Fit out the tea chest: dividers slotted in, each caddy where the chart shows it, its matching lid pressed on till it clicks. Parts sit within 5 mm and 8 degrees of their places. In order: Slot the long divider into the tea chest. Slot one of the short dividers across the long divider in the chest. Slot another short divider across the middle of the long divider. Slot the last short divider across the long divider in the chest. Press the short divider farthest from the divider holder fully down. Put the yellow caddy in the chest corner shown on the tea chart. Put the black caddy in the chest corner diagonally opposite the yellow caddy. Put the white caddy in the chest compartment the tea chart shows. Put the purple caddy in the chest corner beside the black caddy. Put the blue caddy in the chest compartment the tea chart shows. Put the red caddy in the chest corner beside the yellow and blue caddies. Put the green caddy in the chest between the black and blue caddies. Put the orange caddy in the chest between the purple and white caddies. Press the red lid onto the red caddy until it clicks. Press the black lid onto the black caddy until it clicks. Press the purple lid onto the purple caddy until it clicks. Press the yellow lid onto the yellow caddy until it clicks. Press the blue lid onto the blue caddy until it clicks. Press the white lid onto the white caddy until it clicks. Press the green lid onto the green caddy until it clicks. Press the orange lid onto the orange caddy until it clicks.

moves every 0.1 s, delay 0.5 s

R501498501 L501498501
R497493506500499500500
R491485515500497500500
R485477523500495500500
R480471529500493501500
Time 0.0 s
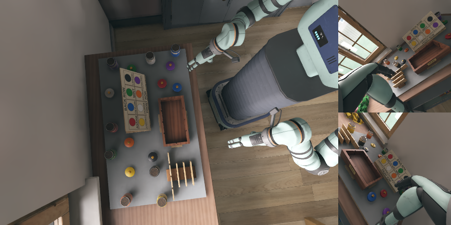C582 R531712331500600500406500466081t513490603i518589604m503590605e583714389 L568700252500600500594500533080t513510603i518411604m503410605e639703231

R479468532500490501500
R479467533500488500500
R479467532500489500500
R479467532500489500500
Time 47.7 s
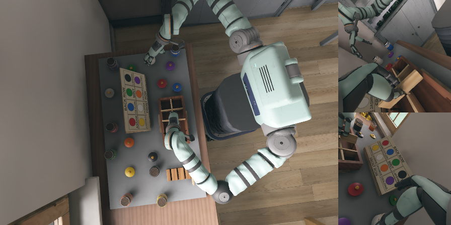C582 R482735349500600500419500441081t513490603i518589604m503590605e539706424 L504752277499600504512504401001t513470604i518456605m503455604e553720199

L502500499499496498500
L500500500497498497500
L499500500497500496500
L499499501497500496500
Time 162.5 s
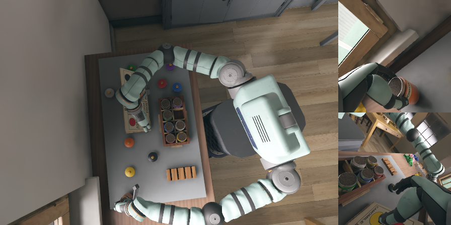C582 R470736272500600500538500407060t512503605i518575605m503575605e495721349 L445759178500600500594500534043t513489605i518433605m503433605e542711180

L540478541500513500500
L540481544500515499500
L539483546501516499500
R501498500 L537485547501517499500e505489497
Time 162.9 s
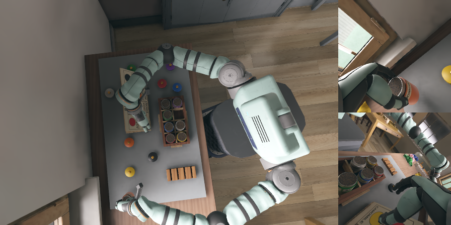C582 R470736272500600500538500408060t512503605i518575605m503575605e495721349 L451749183499600500596501529043t513489604i518433605m503433605e547704171

L536486548500518499500
L535488550500518499500
L534489551501518499500
L532490552501519499500
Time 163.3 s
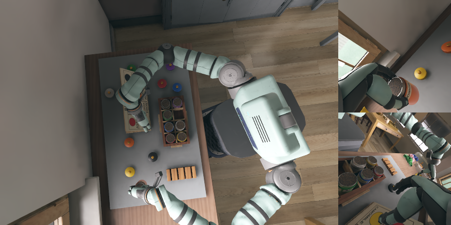C582 R470736272500600500538500407060t512503605i518575605m503575605e495721349 L468739201499600499600502510043t513489604i518433605m504434605e555697162

L530491553500518499500
L529492554500517499500
L528493556501516499500
L526494556501515500500
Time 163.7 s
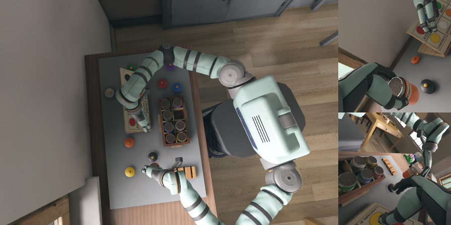C582 R470736272500600500538500408060t512503605i518575605m503575605e495721349 L483734222499600499599501484043t513489604i518433605m504434605e556692162

L524496555500514500500
L522499555500512500500
L519502551501509500500
L514506543501506500500
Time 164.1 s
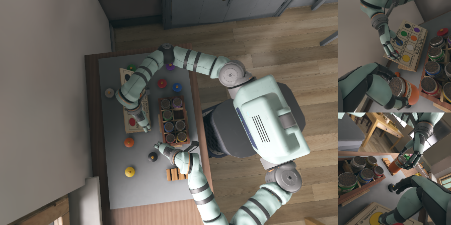C582 R470736272500600500538500408060t512503605i518575605m503575605e495721348 L496731245499600499591500458043t513489604i518433605m504434605e551689169

L509511529501503500500
L505516514
L502513504
L502505501
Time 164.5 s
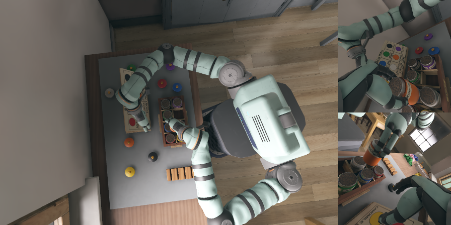C582 R470736272500600500538500408060t512503605i518575605m503575605e495721348 L506730270499600499580500440043t513489604i518433605m504434605e543687184

hold
hold
hold
hold
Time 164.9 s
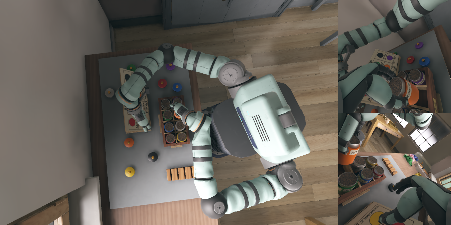C582 R470736273500600500538500408060t512503605i518575605m503575605e495721348 L510735284500600499576500436043t513489604i518433605m504434605e538689195

Lt500482497i500511499m500506499
L500499498
hold
hold
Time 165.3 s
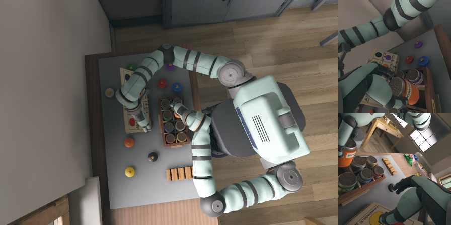C582 R470736272500600500538500408060t512503605i518575605m503575605e495721348 L510737285500600500576500436043t513489604i518433605m504434605e538690196

L501498499
hold
L501499500
L502504500
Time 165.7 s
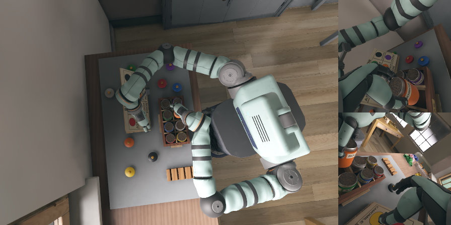C582 R470736272500600500538500407060t512503605i518575605m503575605e495721348 L510737284500600500576500436043t512489604i519433605m503433605e538690195

L502510499501500499500
L502513499
L502513499
L502511500t503482497i499511498
L502509500
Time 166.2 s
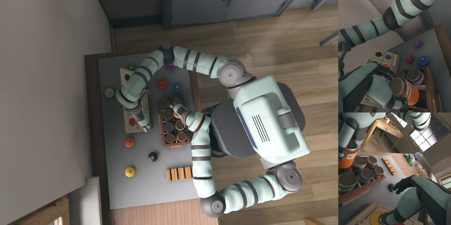C582 R470736272500600500538500407060t512503605i518575605m503575605e495721348 L510738284500600500576500436043t512489604i519433606m503433605e538691195

L502508500
L501508499
L501513499
L501517499
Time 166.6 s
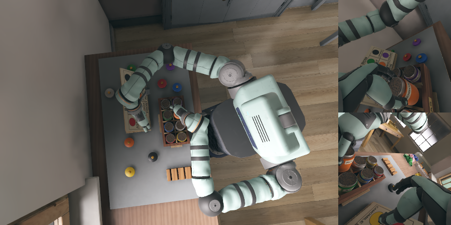C582 R470736272500600500538500407060t512503605i518575605m503575605e495721348 L510744284501600501576500436043t512489604i519433606m503433605e537695195

L501515499
L502511500
L502506500
L502503500
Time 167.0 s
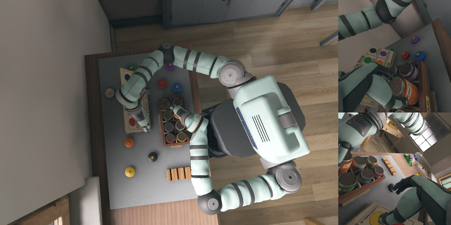C582 R470736272500600500538500407060t512503605i518575605m503575605e495721348 L510749284501600501576500436043t513489604i518433605m503433605e537698195

hold
L501499499
hold
hold
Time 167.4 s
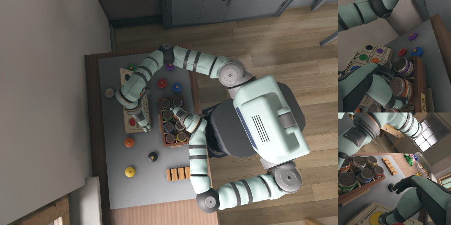C582 R470736272500600500538500408060t512503605i518575605m503575605e495721348 L510755284501600501576500436043t513489604i518433605m503433605e536703195

R506500513500501500500t500503500i500497500m500497500 Lt500487498i499508499m500505499
R511501527500504500500t500508500i500491500m500492500 L501497500t500496500i500503500m500502500
R514502538500507500500t500512500i500488500m500488500 L502488501t500501500i500499500m500499500
R516504544500509500500t500511500i500488500m500488500 L502477499499500501500t500501500
R517506546500511500500t500511500i500490500m500489500 L503469490t500501500i500498500m500498500
R517508546500513499500t500508500i500495500m500495500e538495544 L505467479t500502500i500498500m500497500
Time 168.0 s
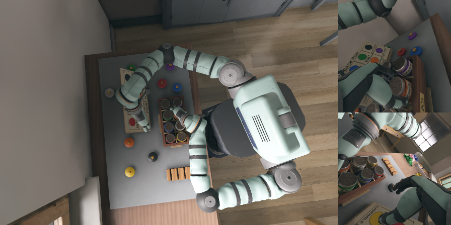C582 R470736272500600500538500407060t512503605i518575605m503575605e495721348 L510756284501600501576500436042t513489604i518433605m503433605e536704195

R517510545501514499500t500503500i500496500m500496500e541494540 L506470464t500505500i500494500m500494500
R517511544501513500500i500499500m500499500e544493537 L508476451500499500500t500506500i500494500m500494500
R516514543501513500500t501503499i500496499m500497499e544502531 L509482444
R515517542501512499500t500502500i500499500m500499500e541516523 L509487442i499498500
